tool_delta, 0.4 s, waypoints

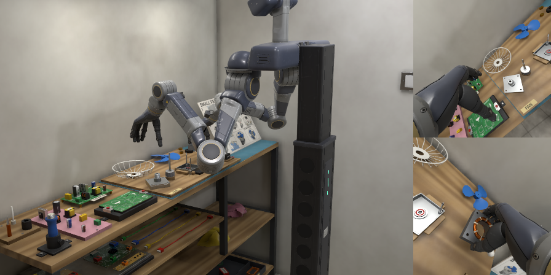R -42 560 2089, 1 100 0, -90 1 44, 75, tips 15 3 125, 21 93 126, 4 94 125, -12 94 121, -28 90 109. L -222 435 1689, 0 100 0, 71 0 -70, 96, tips 15 12 123, 21 -106 124, 4 -106 125, -13 -107 122, -28 -104 102. Base. Camera 1476, 0 24 97, 100 2 0

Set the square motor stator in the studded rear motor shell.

R597494459500500507485t502555486i500466497m500482498r500491500l500500500 L499500501 B500500500
